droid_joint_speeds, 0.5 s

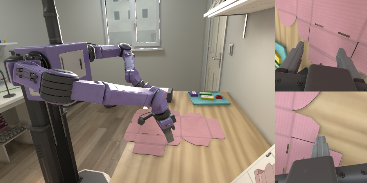R joints 88 31 73 78 -76 -64 40, 626 -132 866, 26 16 -95, 44 -90 -3, 0. L joints 91 58 63 125 -125 -73 18, 505 198 888, 60 1 -80, -80 0 -60, 72. Torso joints 776. Base. Camera 658 -762 1305, -24 91 -33, 97 24 -5

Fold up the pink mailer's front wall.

[-0.10, -0.05, 0.17, -0.16, 0.22, -0.03, -0.85, 1.00, -0.56, -0.39, -0.08, 0.39, -0.60, -1.21, 1.13, 0.23, 0.000, 0.000, 0.000, 0.000]
